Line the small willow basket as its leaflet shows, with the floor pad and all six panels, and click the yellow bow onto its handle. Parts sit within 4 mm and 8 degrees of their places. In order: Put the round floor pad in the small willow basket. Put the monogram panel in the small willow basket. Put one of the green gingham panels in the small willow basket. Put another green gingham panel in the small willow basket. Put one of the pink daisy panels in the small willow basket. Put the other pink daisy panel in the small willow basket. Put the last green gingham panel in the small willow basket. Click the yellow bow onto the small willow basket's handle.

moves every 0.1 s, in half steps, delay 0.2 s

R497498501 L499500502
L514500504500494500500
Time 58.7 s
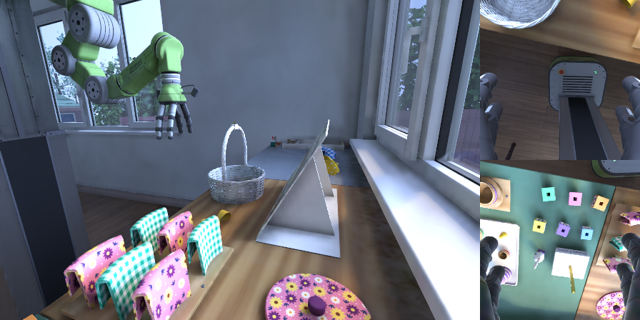C514 R423522284500600500518500598126t518426647i518574647m482574647r482426647e377481342 L446521433500600500482500402126t518574647i518426647m482426647r482574647e379485460

L538500508500486500500
L563496510500476500500
L581492515500470500500
L585482519499466497500
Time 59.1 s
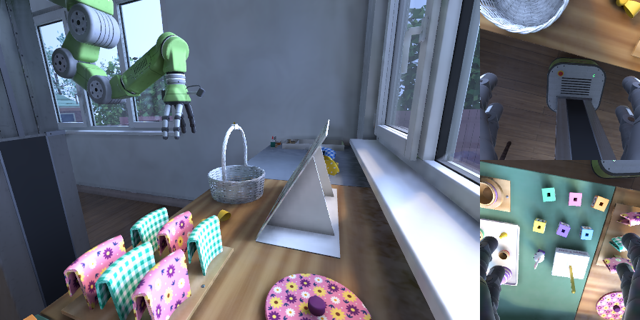C514 R423522284500600500518500598126t518426647i518574647m482574647r482426647e377481342 L454521434499600500492500400126t518574647i518426647m482426647r482574647e386484457

L585474525499464497500
L578468531501464498500
L574464540501464498500
L567462546499464497500
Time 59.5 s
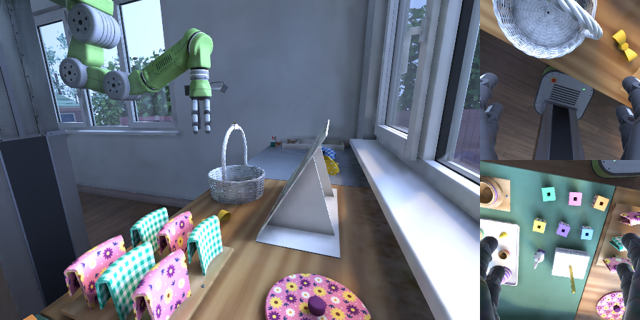C514 R423522284500600500518500598126t518426647i518574647m482574647r482426647e377481342 L472517439499600500517500402126t518574647i518426647m482426647r482574647e402481454

L561462550500464496500
L556468548502466496500
L555472543501466498500
L559476540501464498500
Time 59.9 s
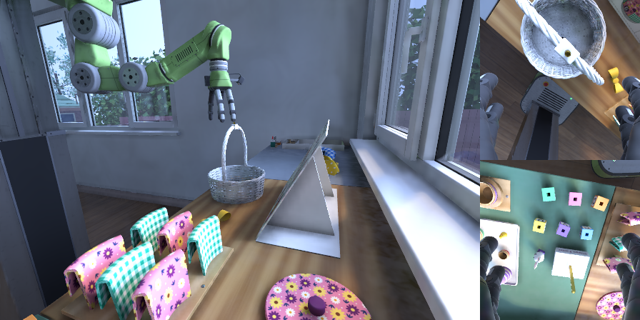C514 R423522284500600500518500598126t518426647i518574647m482574647r482426647e377481342 L486510449499600500542500409126t518574647i518426647m482426647r482574647e414475456

L562480538501464498500e561476511
L564486534501466498500e558474512
L564488529501468498500e558474512
L554490525501472498500e550478510
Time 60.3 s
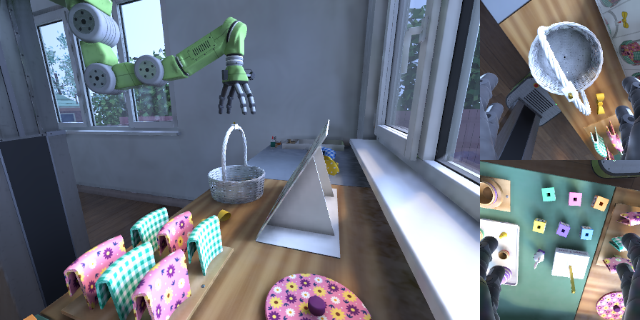C514 R423521284500600500518500598126t518426647i518574647m482574647r482426647e377480342 L499506456499600500564501423126t518574647i518426647m482426647r482574647e427469458

Re501502498 L543492521500476496500e536478507
L527494514500484496500
hold
hold
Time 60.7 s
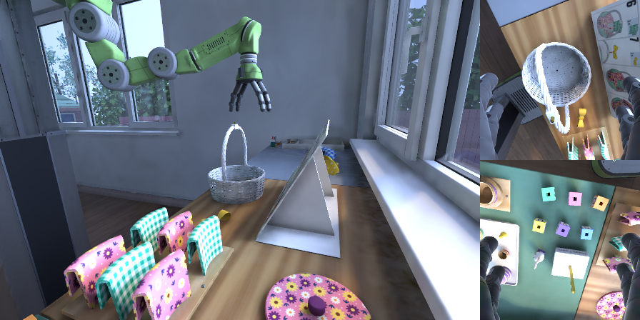C514 R423522284500600500518500598126t518426647i518574647m482574647r482426647e377481342 L509505461499600500577501436126t518574647i518426647m482426647r482574647e436464460

hold
hold
hold
hold
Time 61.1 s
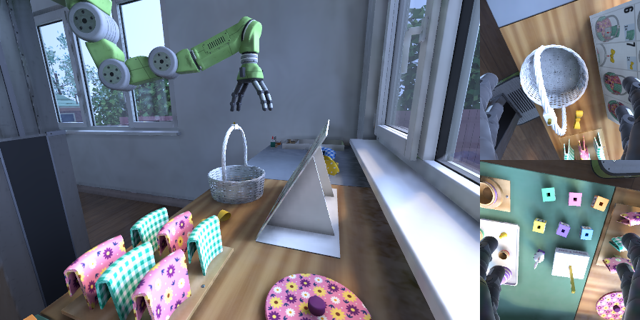C514 R423522284500600500518500598126t518426647i518574647m482574647r482426647e377481342 L509504461500600500577500436126t518574647i518426647m482426647r482574647e435464460

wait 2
B501501501
B506506503
L497500503 B514516508
B523527514
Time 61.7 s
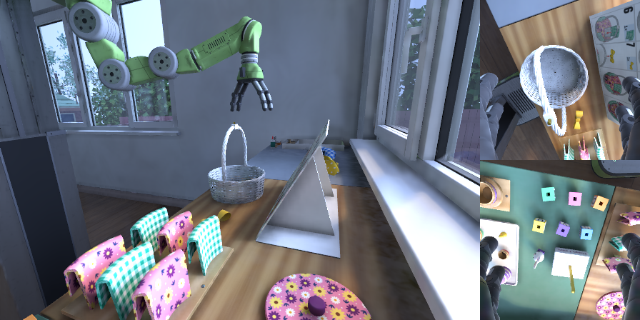C514 R424522284500600500518500598126t518426647i518574647m482574647r482426647e379481343 L510504462500600500577500436126t518574647i518426647m482426647r482574647e436464461

B531536520
R510496513 B536542523
B540547525
B540547525
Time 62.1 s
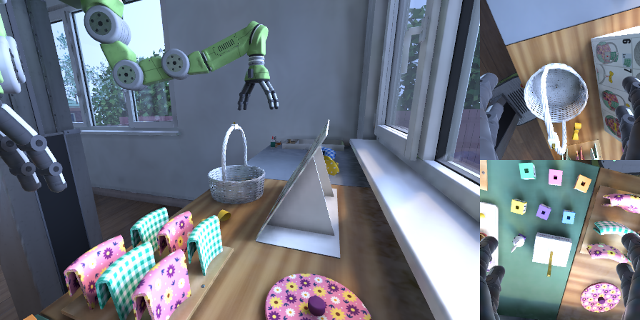C514 R445522301500600500512500599126t518426647i518574647m482574647r482426647e397481356 L521504482500600500580500440126t518574647i518426647m482426647r482574647e448464478

B538544524
B533539522
B528532518
B519522512
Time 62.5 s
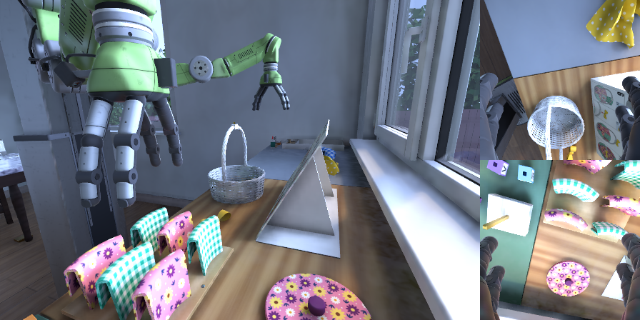C514 R473522324500600500505500600126t518426647i518574647m482574647r482426647e420481376 L536505511500600500584500446126t518574647i518426647m482426647r482574647e462464500

B510512507
hold
hold
L494494493
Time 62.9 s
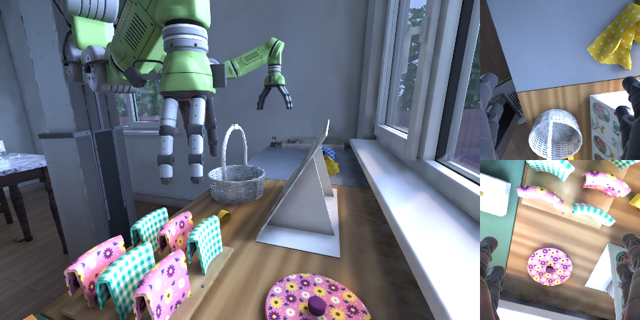C514 R482521333500600500503500600126t518426647i518574647m482574647r482426647e427481383 L540505521500600499586500448126t518574647i518426647m482426647r482574647e466464508

hold
hold
hold
hold
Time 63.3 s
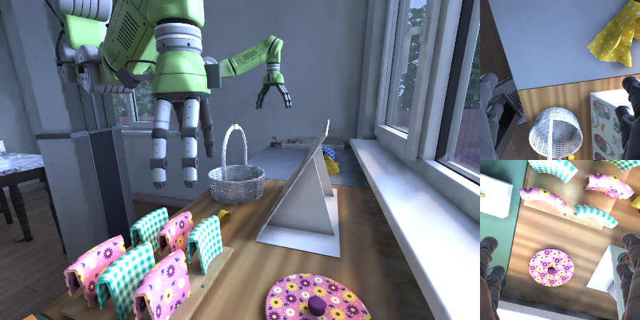C514 R481522331500600500503500600126t518426647i518574647m482574647r482426647e427481382 L539504519500600500586500448126t518574647i518426647m482426647r482574647e466464508

hold
hold
R499502497501502498500
R516516494500508496500t500506500i500494500m500494500r500506500
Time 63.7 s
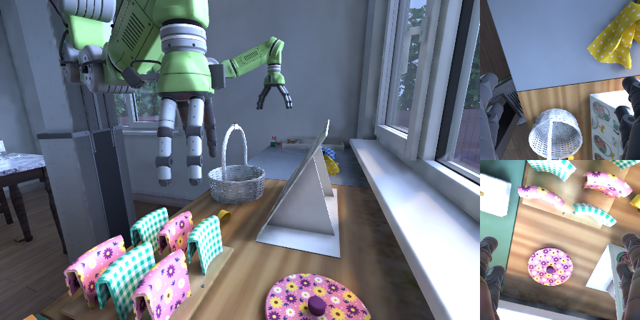C514 R481522332500600500503500600126t518426647i518574647m482574647r482426647e427481382 L540504520500600500586500448126t518574647i518426647m482426647r482574647e466464508

R535532489499516491500t500512500i500489500m500489500r500511500
R552548485497526486500t500511500i500489500m500489500r500511500
R560558482496530483500t500509499i500490499m500490499r500510499
R562560483494532482500t500506500i500489500m500489500r500511500
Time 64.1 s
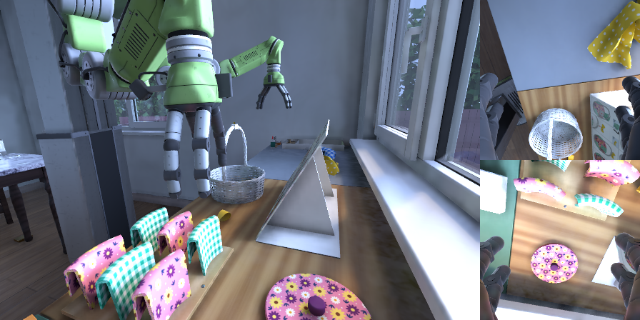C514 R488528329505600499514500599110t518437647i518563647m482563647r482437647e430487380 L540504520500600500586500448126t518574647i518426647m482426647r482574647e466464508

R560558482495534481500t500505500i500489500m500489500r500511500
R560556482493534480500t500505500i500488500m500488500r500512500
R559554484491532481500t500507500i500489500m500489500r500511500
R559554484491532481500t500508500i500489500m500489500r500511500
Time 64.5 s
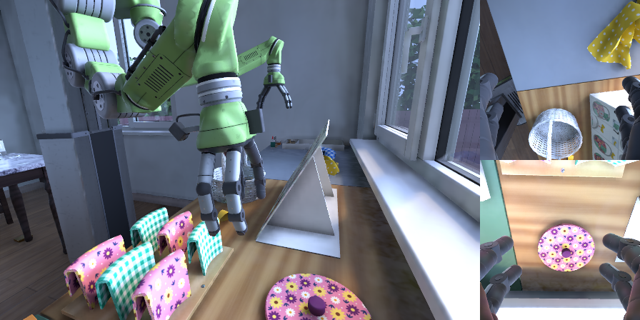C514 R502541325516599494537500593089t518445647i518550647m482550647r482450647e434496378 L540504520500600500586500448126t518574647i518426647m482426647r482574647e466464508

R561554485490532483500t500508500i500488500m500488500r500512500
R561556485488534482500t500509500i500489500m500489500r500511500
R561556485487532484500t500509500i500495500m500495500r500505500
R558554486487532484500t500509500i500497500m500497500r500503500
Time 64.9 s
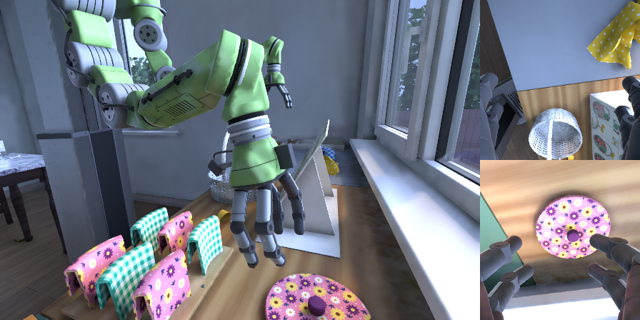C514 R515553321524595482558500581065t518455647i518536647m482536647r482464647e438501378 L540504520500600500586500448126t518574647i518426647m482426647r482574647e466464508

R556550487487530486500t500501500i500498500m500498500r500502500
R548542490488524486500t500508499i500484497m500484497r500516497
R536530492491518490500t500503500i500499500m500499500r500501500
R519516497t500505500
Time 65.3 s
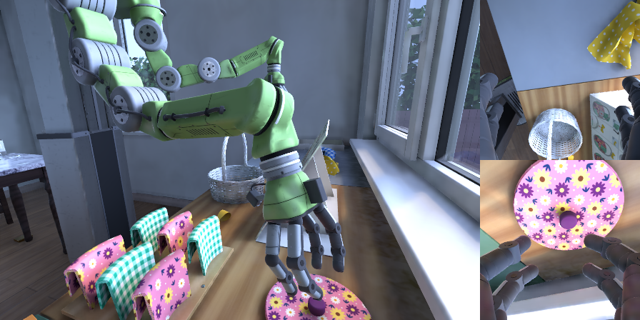C514 R528564318527591469574500567051t518463647i518530646m482530646r482470646e444502378 L540504520500600500586500448126t518574647i518426647m482426647r482574647e466464508

hold
hold
hold
hold
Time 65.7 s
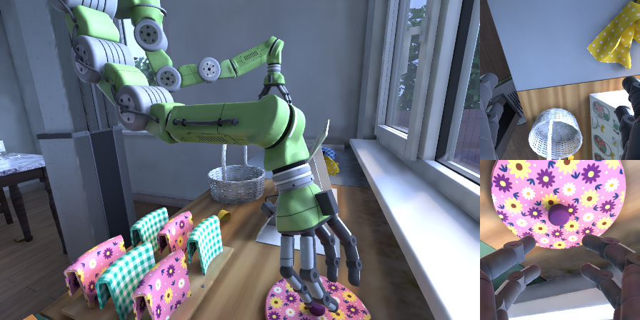C514 R530566317528590467577500564048t518468647i518532647m482532647r482468647e446501377 L540504520500600500586500448126t518574647i518426647m482426647r482574647e466464508

hold
R497522503498502499500t500506500i500494500m500494500r500506500
R493544506t500511500i500488500m500488500r500512500
R493546506t500512500i500488500m500488500r500512500
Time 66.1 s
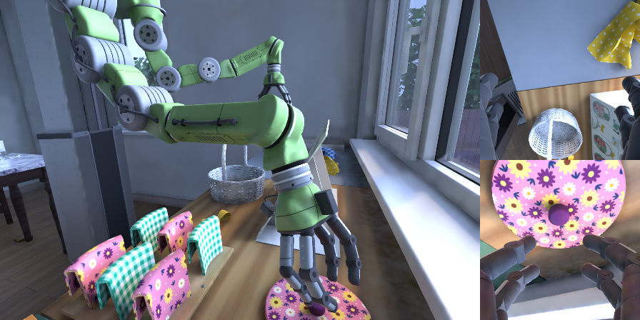C514 R530568317528590466577500564046t518469647i518531647m482531647r482469647e446502378 L540504520500600500586500448126t518574647i518426647m482426647r482574647e466464508

R497534503t500512500i500488500m500488500r500512500
R497520501t500508497i500487496m500487496r500513496
R497506501500500500500t500501500i500499500m500498500r500502500
Rt500505499i500494498m500495499r500505499
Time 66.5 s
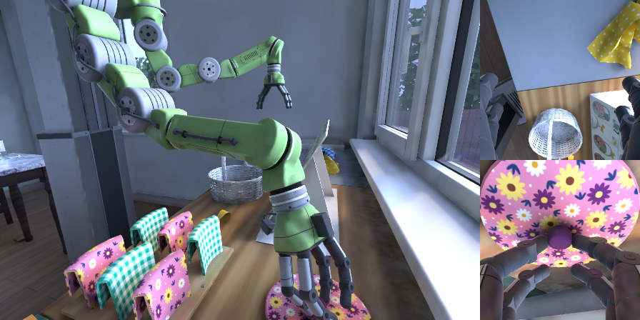C514 R530576318528590466577500564020t518482647i518518647m482516646r482484646e447502378 L540504520500600500586500448126t518574647i518426647m482426647r482574647e466464508

Rt500516495i500479492m500483493r500517493
Rt500526488i500464481m500468482r500532482
Rt500527486i500462479m500471482r500529482
Rt500522489i500468484m500481489r500519489
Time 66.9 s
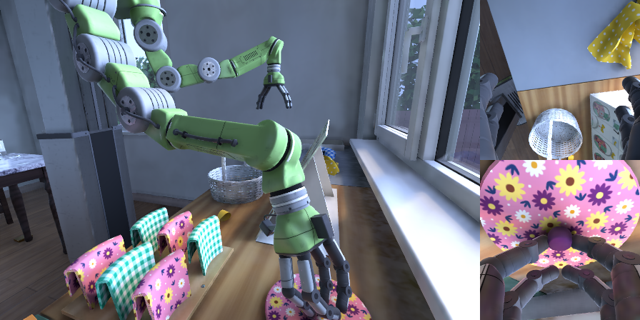C514 R530576318528590466577500563018t518484646i518517646m482505642r482495642e447502377 L540504520500600500586500448126t518574647i518426647m482426647r482574647e466464508

Rt500518492i500473488m500486493r500514493
Rt500516493i500476489m500489494r500511494
Rt500514494i500478491m500491496r500509496
Rt500513495i500480492m500492496r500508496
Rm500493497r500507497
Rt500513495i500481493
Ri500482493m500493497r500507497
R497496501t500512495m500494497r500506497
R497472503i500483493
R494442504i500483494m500495498r500505498
R481416509
R465406520
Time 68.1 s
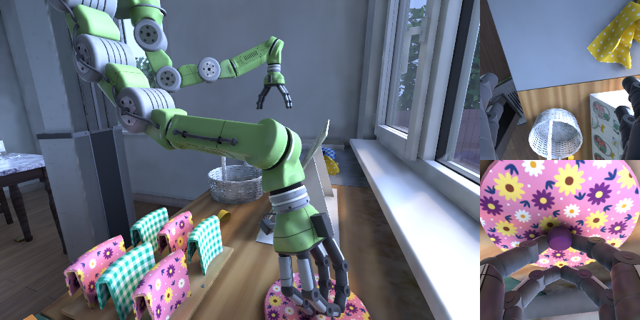C514 R529572318528590466577500563018t518483646i518517646m482506643r482494643e445503378 L540504520500600500586500448126t518574647i518426647m482426647r482574647e466464508

R454404530
R447408536
R442416543
R442420549t500511496
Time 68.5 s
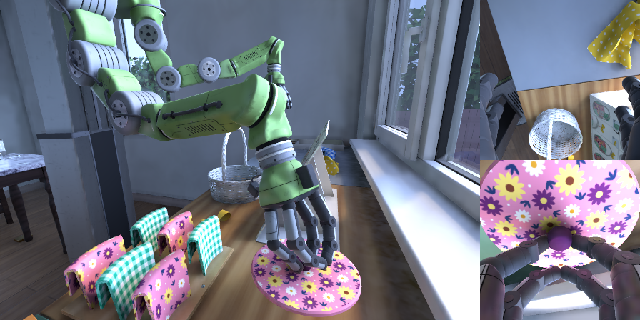C514 R522553323529589466577500564018t518483646i518518647m482506643r482494643e436504384 L539504520500600500586500448126t518574647i518426647m482426647r482574647e466464508

R443424556i500483494
R445428561
R454432572i500484494m500495498r500505498
R465436581
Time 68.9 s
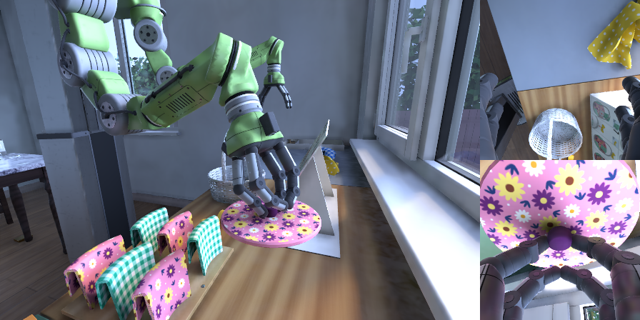C514 R510537334529589465577500564018t518483646i518518647m482506643r482494643e426504391 L540504520500600500586500448126t518574647i518426647m482426647r482574647e466464508

R483446591
R495456598501498503500t500510496i499485494m500496498r500504498
R506466603502496501500
R510476604502496501500
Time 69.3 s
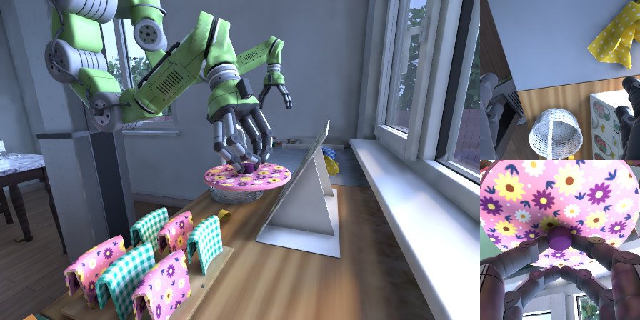C514 R504524352529589465577500564019t518483646i518518647m482506643r482494643e421502396 L539504520500600500586500448126t518574647i518426647m482426647r482574647e466464508

R501486605502494501500
R485492602502492501500t500511496i499484494m500495498r500505498
R460498594502492501500
R440500583500492500500i499484494
